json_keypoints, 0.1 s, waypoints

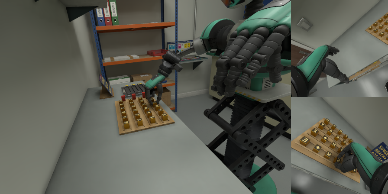R 481 -49 34, 0 0 -100, 100 6 0, 6, tips 15 31 124, 16 60 125, 6 44 72, -10 40 64, -21 39 57. L 402 359 235, 0 0 -100, -100 0 0, 96, tips 15 12 123, 21 -106 124, 4 -106 125, -12 -107 122, -28 -104 102. Camera 623 563 317, -15 -91 -37, -98 19 -8
{"right": {"points": [481.3, -49.3, 153.6, 467.6, -49.6, 33.7, 493.9, -48.1, 33.6], "thumb": [15.2, 30.6, 124.2], "index": [15.6, 60.2, 125.2], "middle": [6.3, 43.7, 72.0], "ring": [-10.0, 40.2, 63.6], "little": [-21.0, 39.1, 57.2]}, "left": {"points": [402.5, 359.8, 354.6, 343.9, 359.4, 234.9, 459.9, 359.5, 234.3], "thumb": [15.1, 12.0, 123.1], "index": [21.1, -105.7, 124.2], "middle": [4.0, -106.2, 125.3], "ring": [-12.5, -106.9, 121.5], "little": [-28.1, -104.4, 102.2]}}

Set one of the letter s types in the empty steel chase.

{"right": {"points": [482.7, -53.4, 193.2, 472.2, -53.5, 73.3, 492.2, -52.4, 73.2], "thumb": [17.0, 47.9, 118.7], "index": [18.4, 44.5, 119.1], "middle": [6.3, 43.8, 67.3], "ring": [-10.0, 40.2, 58.9], "little": [-21.0, 39.9, 53.7]}, "left": {"points": [401.7, 359.3, 354.1, 343.7, 359.3, 234.1, 459.7, 359.3, 234.1]}}
